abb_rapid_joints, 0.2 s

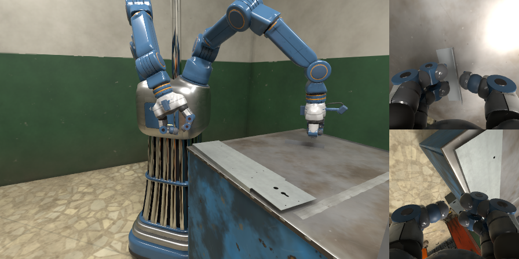R joints -36 75 -11 74 31 32 -95, 486 226 83, 0 44 -90, -21 88 43, 13, tips 0 -19 107, 15 17 108, -15 17 108. L joints 27 60 -59 83 47 41 77, 266 650 51, -10 12 -99, 96 -23 -13, 13, tips 0 18 107, 15 -17 109, -15 -17 109. Torso joints 236. Camera 1088 472 257, -92 -30 -26, -32 95 1
T_ROB_R: MoveAbsJ [-36.0,75.4,-10.9,73.6,30.8,31.6,-95.1], vmax, fine, tool0;
T_ROB_R: g_MoveTo 13.2;
T_ROB_R: Set_thumb [0.0,-18.9,106.8];
T_ROB_R: Set_index [15.3,16.8,108.4];
T_ROB_R: Set_middle [-15.3,17.1,108.4];
T_ROB_L: MoveAbsJ [27.2,59.5,-59.0,83.0,46.7,40.5,76.8], vmax, fine, tool0;
T_ROB_L: g_MoveTo 13.2;
T_ROB_L: Set_thumb [0.0,18.5,107.0];
T_ROB_L: Set_index [15.2,-17.3,108.8];
T_ROB_L: Set_middle [-15.2,-17.3,108.8];
Set_torso [236.4];

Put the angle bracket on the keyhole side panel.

T_ROB_R: MoveAbsJ [-42.9,79.2,-13.5,67.9,25.1,37.1,-94.0], vmax, fine, tool0;
T_ROB_R: g_MoveTo 10.1;
T_ROB_R: Set_thumb [0.0,-17.6,106.5];
T_ROB_R: Set_index [15.3,16.3,108.5];
T_ROB_R: Set_middle [-15.3,16.1,108.4];
T_ROB_L: MoveAbsJ [26.1,63.8,-63.4,78.5,44.4,46.2,86.3], vmax, fine, tool0;
T_ROB_L: g_MoveTo 13.6;
T_ROB_L: Set_thumb [0.0,18.9,107.3];
T_ROB_L: Set_index [15.2,-16.7,108.5];
T_ROB_L: Set_middle [-15.2,-16.7,108.5];
